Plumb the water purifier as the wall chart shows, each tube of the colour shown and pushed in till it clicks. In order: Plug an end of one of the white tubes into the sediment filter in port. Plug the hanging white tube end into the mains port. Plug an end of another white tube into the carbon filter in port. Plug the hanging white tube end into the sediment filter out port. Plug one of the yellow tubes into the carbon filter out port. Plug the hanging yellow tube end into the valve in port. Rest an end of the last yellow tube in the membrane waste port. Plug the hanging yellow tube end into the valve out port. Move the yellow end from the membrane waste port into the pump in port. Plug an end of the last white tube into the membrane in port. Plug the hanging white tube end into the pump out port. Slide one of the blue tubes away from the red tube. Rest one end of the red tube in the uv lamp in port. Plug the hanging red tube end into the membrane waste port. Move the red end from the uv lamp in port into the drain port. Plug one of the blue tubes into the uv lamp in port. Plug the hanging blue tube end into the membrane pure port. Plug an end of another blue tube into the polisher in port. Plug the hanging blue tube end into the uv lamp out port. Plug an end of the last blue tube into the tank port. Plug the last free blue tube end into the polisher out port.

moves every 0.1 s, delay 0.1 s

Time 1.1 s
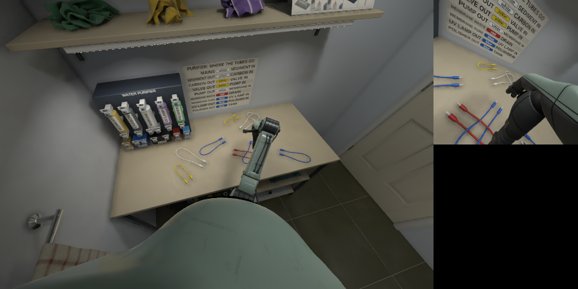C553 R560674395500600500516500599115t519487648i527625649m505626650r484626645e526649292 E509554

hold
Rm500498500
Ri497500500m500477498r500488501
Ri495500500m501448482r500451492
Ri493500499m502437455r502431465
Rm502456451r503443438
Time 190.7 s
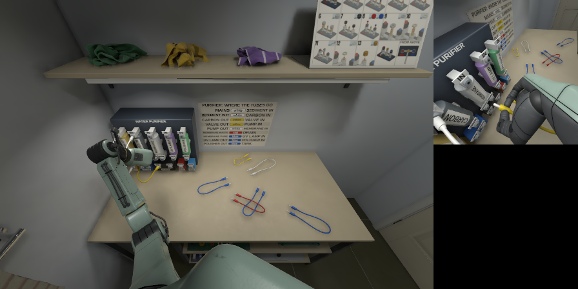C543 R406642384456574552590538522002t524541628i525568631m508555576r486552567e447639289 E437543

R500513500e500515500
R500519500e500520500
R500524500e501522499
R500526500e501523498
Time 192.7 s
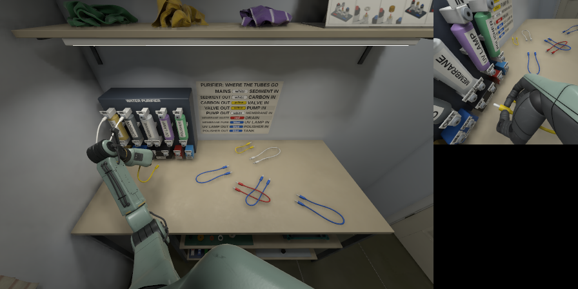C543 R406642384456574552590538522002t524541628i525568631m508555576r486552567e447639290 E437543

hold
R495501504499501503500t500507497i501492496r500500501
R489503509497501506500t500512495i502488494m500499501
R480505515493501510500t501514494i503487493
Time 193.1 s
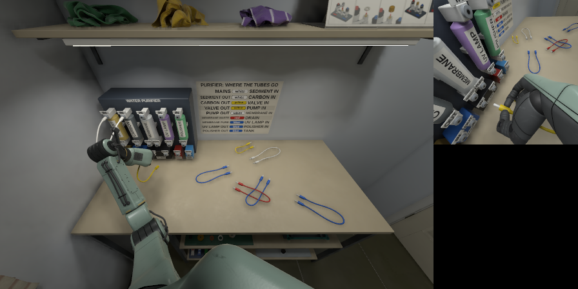C543 R404642386455573551589541521001t524541628i524567631m508554576r486552567e447639290 E437543

R472508520489502515500t502515493i503486491
R467510521486503517500t502517491i503483489m500500499
R467512519485504517500t503520489i502480487
R473513516487504514500t503522487i503478485
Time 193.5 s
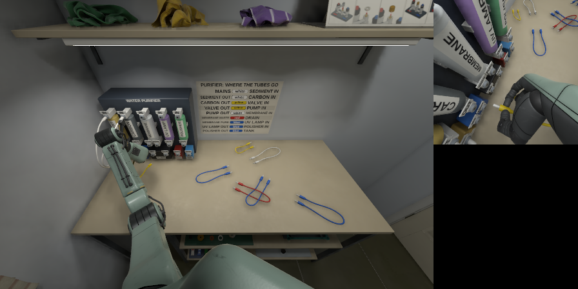C543 R389647395439569540576564505000t523542628i525567631m508554576r486552568e444626302 E437543

R481513514489503510500t504525485i505477483
R490509510493502506500t505527483i506475481
R496504507
Rt504526485i506476483r500500499
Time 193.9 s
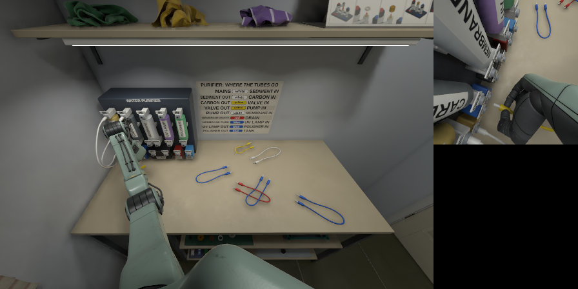C543 R383651399434567535570572495000t523542628i525567630m508554576r486552568e443619308 E437543

R500500501500500500500t503522488i505479486m500501499r500501498
Rt503518490i504483489m500501497r500501497
Rt502514493i503486492
Rt502512494i503487493m500500499r501500500
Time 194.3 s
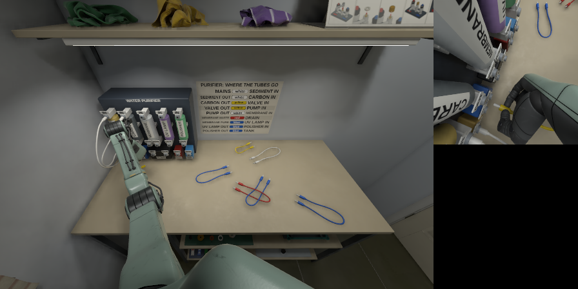C543 R383651400434567535570572495000t523542628i525567631m508555574r486552566e443618309 E437543

Rm500500501r500500501
hold
Rt502513493i497487491m500500502
hold
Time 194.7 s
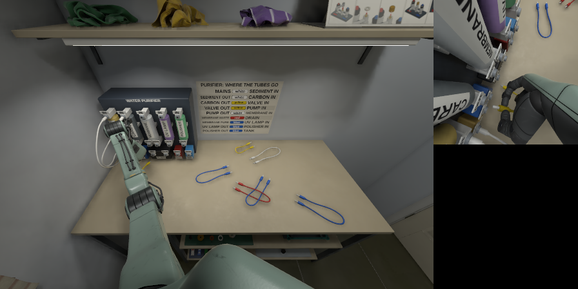C543 R383651400434567535570572495000t522541629i531565631m508555574r486552566e443618309 E437543

hold
Rt504513493r500499501
hold
hold
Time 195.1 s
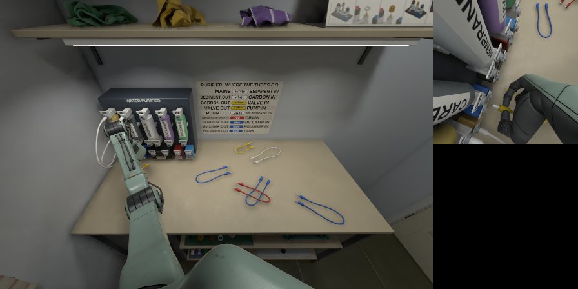C543 R383651400434567535570572495000t522541629i529566631m508555575r486552567e443618309 E437543

hold
hold
R501500505500501501500t505514493i499487492
R502500509500502501500
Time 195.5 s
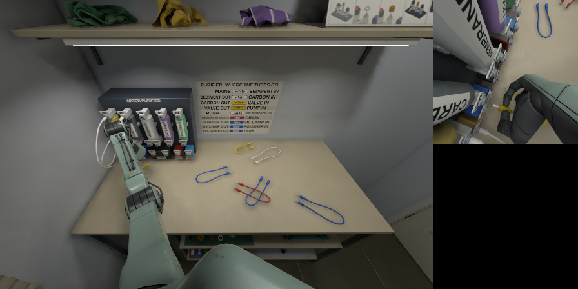C543 R383651400434566535569572495000t523541629i528566631m508555575r486551567e443618309 E437543

R502499511500502501500i500488493
R501499510
R500500507500501500500
R499499505
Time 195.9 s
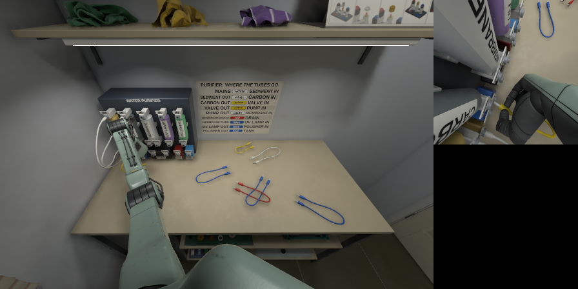C543 R384651404434566536568573494000t525541628i525566631m508555575r486551567e443615311 E437543

hold
Rt502516492i503485491
Rt502519491i504483489
Rt502521489i504480487
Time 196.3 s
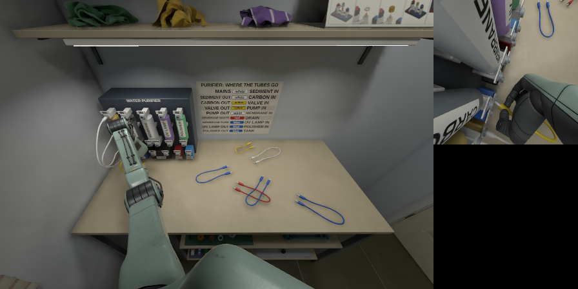C543 R383651405434566537569573493000t525542628i525567631m508555575r486551567e443613312 E437543

Rt503524486i505478484
Rt503527483i506475481
hold
hold
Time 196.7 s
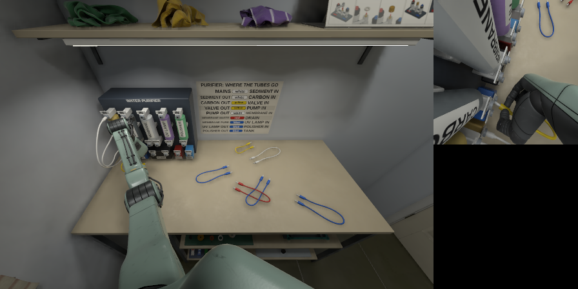C543 R383651405434566537568573493000t524542628i525567631m508555575r486551567e443613312 E437543

hold
hold
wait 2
R500500499
R500500495
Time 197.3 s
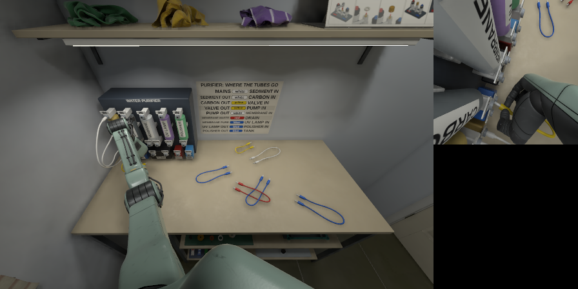C543 R383651405434566537568573493000t524543628i525567631m508555575r486551567e443613312 E437543

R500500493t504525484i506476482
R500500492t503521488i505479486m500500499r500501499
Rt502517491i504482489m500501497r500501498
Rt501513493i503486491m500501498r500501498
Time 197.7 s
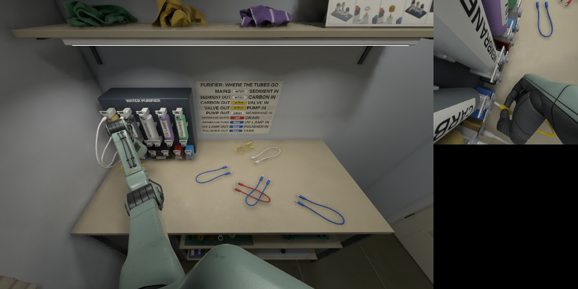C543 R383651402434565537568573493000t525542628i525567631m508555575r486552567e443616310 E437543

Rt501512494i502487492
Rm500499502r500500501
hold
hold
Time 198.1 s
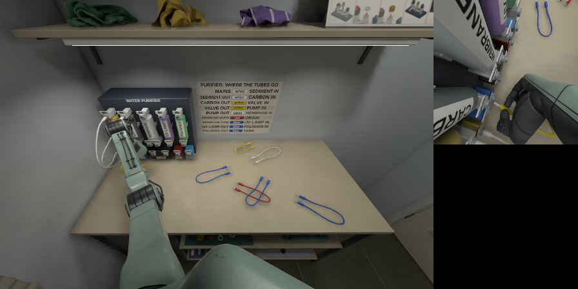C543 R383651402434566537568573493000t524542628i524567631m508555574r486552566e443616310 E437543

hold
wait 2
R498498501501499499500
R497497503502497499500
R497498505
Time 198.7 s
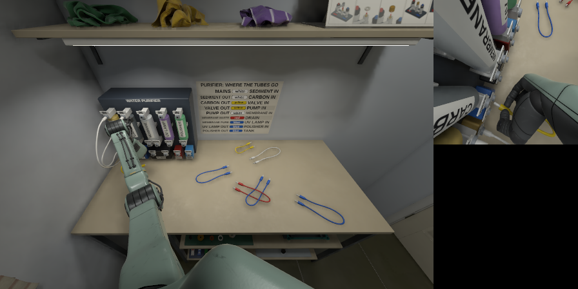C543 R383650403434566536569572496000t524542628i525567631m508554575r486552566e443616310 E437543

R499500506501499499500
R500499506
R500499504
hold
